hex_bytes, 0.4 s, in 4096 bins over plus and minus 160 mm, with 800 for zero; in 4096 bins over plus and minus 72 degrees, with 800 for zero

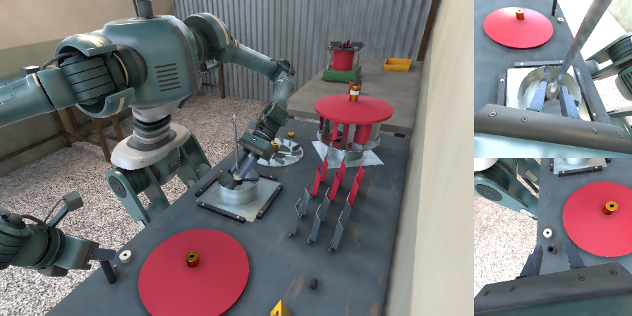R -311 454 397, 21 79 58, 94 0 -35, 41. L -22 485 709, -59 64 -48, -63 0 77, 26. Base. Camera 561, -3 52 85, 100 6 0

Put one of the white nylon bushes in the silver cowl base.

8008008008008008009F87BD7F983D8017F580393E800800800
